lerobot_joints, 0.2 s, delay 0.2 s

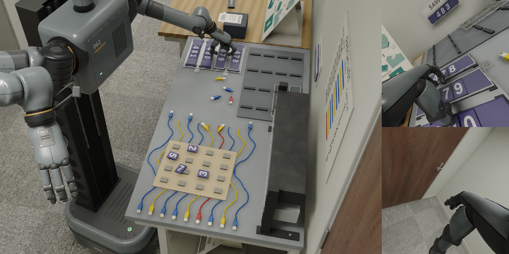R joints 83 144 -68 113 -84 76 -143, 358 -518 482, 0 0 -100, 71 -71 0, 96, tips 17 -13 122, 29 106 123, 6 107 125, -18 107 121. L joints -45 43 20 104 48 -34 10, 274 618 14, 2 -2 -100, -90 -43 -1, 28, tips 16 -16 107, 27 -76 109, 6 -45 63, -14 -43 57. Torso joints 731. Base. Camera 901 -933 1296, -31 61 -73, 89 45 -1
{"right_j1.pos": 82.5, "right_j2.pos": 144.2, "right_j3.pos": -68.0, "right_j4.pos": 113.5, "right_j5.pos": -84.4, "right_j6.pos": 76.2, "right_j7.pos": -142.6, "right_grip.pos": 100, "right_thumb_x.pos": 16.9, "right_thumb_y.pos": -12.7, "right_thumb_z.pos": 121.9, "right_index_x.pos": 29.1, "right_index_y.pos": 106.0, "right_index_z.pos": 123.5, "right_middle_x.pos": 5.6, "right_middle_y.pos": 107.0, "right_middle_z.pos": 124.6, "right_ring_x.pos": -18.0, "right_ring_y.pos": 106.8, "right_ring_z.pos": 121.1, "left_j1.pos": -44.9, "left_j2.pos": 42.7, "left_j3.pos": 20.2, "left_j4.pos": 103.5, "left_j5.pos": 48.5, "left_j6.pos": -34.2, "left_j7.pos": 9.7, "left_grip.pos": 29, "left_thumb_x.pos": 16.3, "left_thumb_y.pos": -16.0, "left_thumb_z.pos": 107.5, "left_index_x.pos": 26.7, "left_index_y.pos": -76.5, "left_index_z.pos": 108.9, "left_middle_x.pos": 5.6, "left_middle_y.pos": -45.1, "left_middle_z.pos": 63.3, "left_ring_x.pos": -13.6, "left_ring_y.pos": -42.9, "left_ring_z.pos": 56.9, "t1.pos": 730.8, "forward.pos": 0.0, "left.pos": 0.0, "turn_left.pos": 0.0}

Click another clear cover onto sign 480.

{"right_j1.pos": 82.5, "right_j2.pos": 144.0, "right_j3.pos": -67.9, "right_j4.pos": 113.4, "right_j5.pos": -84.4, "right_j6.pos": 76.2, "right_j7.pos": -142.4, "right_grip.pos": 100, "right_thumb_x.pos": 16.8, "right_thumb_y.pos": -12.7, "right_thumb_z.pos": 121.9, "right_index_x.pos": 29.1, "right_index_y.pos": 105.9, "right_index_z.pos": 123.5, "right_middle_x.pos": 5.6, "right_middle_y.pos": 107.0, "right_middle_z.pos": 124.6, "right_ring_x.pos": -18.0, "right_ring_y.pos": 106.8, "right_ring_z.pos": 121.1, "left_j1.pos": -42.8, "left_j2.pos": 43.0, "left_j3.pos": 21.0, "left_j4.pos": 108.7, "left_j5.pos": 43.5, "left_j6.pos": -40.4, "left_j7.pos": 16.0, "left_grip.pos": 30, "left_thumb_x.pos": 16.4, "left_thumb_y.pos": -15.7, "left_thumb_z.pos": 107.6, "left_index_x.pos": 26.6, "left_index_y.pos": -77.0, "left_index_z.pos": 108.9, "left_middle_x.pos": 5.6, "left_middle_y.pos": -42.7, "left_middle_z.pos": 71.0, "left_ring_x.pos": -13.6, "left_ring_y.pos": -41.9, "left_ring_z.pos": 61.9, "t1.pos": 730.8, "forward.pos": 0.0, "left.pos": 0.0, "turn_left.pos": 0.0}
